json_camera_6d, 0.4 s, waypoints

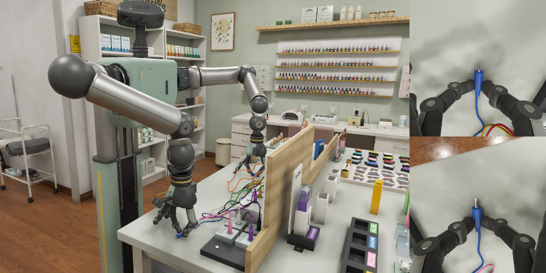R -66 274 828, 0 97 23, -76 -15 63, 6, tips 0 -13 144, 23 92 138, 0 11 146, -23 93 137. L 232 168 1300, -1 98 22, 93 9 -35, 7, tips 0 13 145, 23 -88 140, 0 -11 146, -23 -90 139. Base. Camera 1323, 1 -97 -23
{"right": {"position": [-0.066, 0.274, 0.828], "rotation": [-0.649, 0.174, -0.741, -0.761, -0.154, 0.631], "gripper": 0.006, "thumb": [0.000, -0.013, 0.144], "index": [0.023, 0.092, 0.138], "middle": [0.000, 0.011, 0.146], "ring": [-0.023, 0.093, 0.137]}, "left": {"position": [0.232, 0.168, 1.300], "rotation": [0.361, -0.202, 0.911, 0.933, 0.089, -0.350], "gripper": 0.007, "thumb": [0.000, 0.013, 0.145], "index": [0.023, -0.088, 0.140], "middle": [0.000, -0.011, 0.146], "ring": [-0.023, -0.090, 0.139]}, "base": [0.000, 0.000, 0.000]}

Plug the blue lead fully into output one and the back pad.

{"right": {"position": [-0.133, 0.266, 0.856], "rotation": [-0.783, 0.139, -0.606, -0.622, -0.184, 0.761], "gripper": 0.000, "thumb": [0.000, -0.009, 0.143], "index": [0.023, 0.092, 0.138], "middle": [0.000, 0.006, 0.144], "ring": [-0.023, 0.092, 0.137]}, "left": {"position": [0.177, 0.156, 1.347], "rotation": [0.200, -0.216, 0.956, 0.980, 0.054, -0.192], "gripper": 0.000, "thumb": [0.000, 0.011, 0.144], "index": [0.023, -0.087, 0.141], "middle": [0.000, -0.006, 0.144], "ring": [-0.023, -0.087, 0.140]}, "base": [0.000, -0.001, 0.000]}
